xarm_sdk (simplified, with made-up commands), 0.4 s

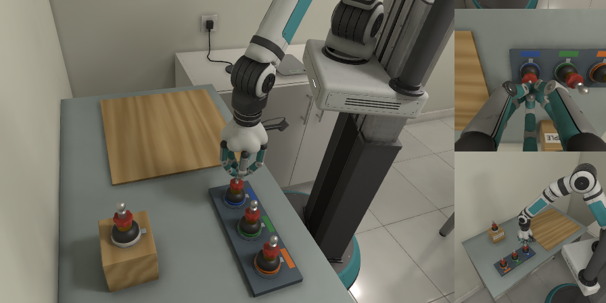R 363 396 120, 0 0 -100, 51 86 0, 7, tips 0 -10 147, 11 -3 145, 7 10 147, -7 10 147, -10 -3 146. Base. Camera 410 992 668, -2 -77 -64, -100 -5 8
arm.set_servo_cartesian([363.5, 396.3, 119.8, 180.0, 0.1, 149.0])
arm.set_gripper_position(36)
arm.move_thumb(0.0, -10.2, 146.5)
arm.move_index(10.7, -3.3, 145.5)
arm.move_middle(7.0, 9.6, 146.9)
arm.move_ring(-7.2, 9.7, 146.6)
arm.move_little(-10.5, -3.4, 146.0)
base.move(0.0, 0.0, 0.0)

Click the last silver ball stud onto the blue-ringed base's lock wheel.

arm.set_servo_cartesian([364.2, 395.3, 115.3, 180.0, 0.1, 149.1])
arm.set_gripper_position(0)
arm.move_thumb(0.0, 5.6, 136.7)
arm.move_index(-9.3, 3.6, 130.6)
arm.move_middle(-7.0, -9.3, 131.0)
arm.move_ring(6.7, -8.3, 131.6)
arm.move_little(9.6, 4.5, 131.0)
base.move(0.1, -0.1, 0.0)
